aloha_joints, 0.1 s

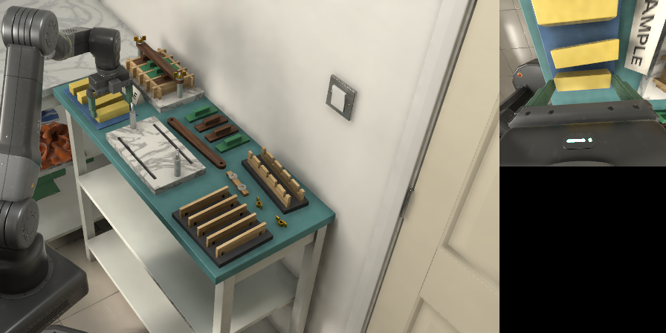R joints -29 47 68 0 65 -46, 604 223 39, 0 0 -100, 96 -27 0, 110. Torso joints 399. Base. Camera -471 -981 1234, 63 40 -66, 59 -80 7
[-0.501, 0.814, 1.193, -0.001, 1.139, -0.800, 1.00, 0.399, 0.000, 0.000, 0.000]

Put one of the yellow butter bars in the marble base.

[-0.502, 0.824, 1.203, -0.001, 1.117, -0.799, 1.00, 0.399, 0.000, 0.000, 0.000]
